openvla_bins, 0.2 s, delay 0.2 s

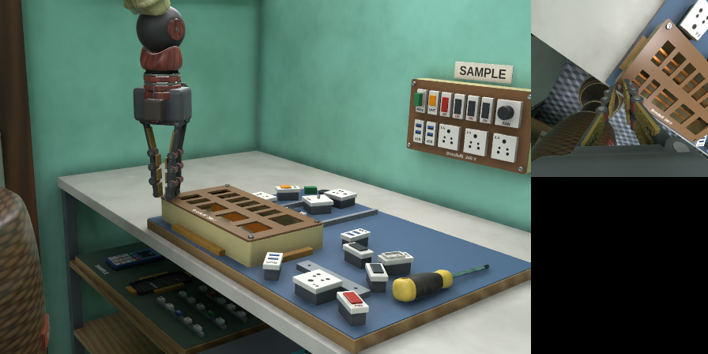R -181 17 1106, -2 97 26, 97 7 -21, 15. Camera 380, 2 -97 -25

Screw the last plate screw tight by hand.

130 127 130 130 40 105 29
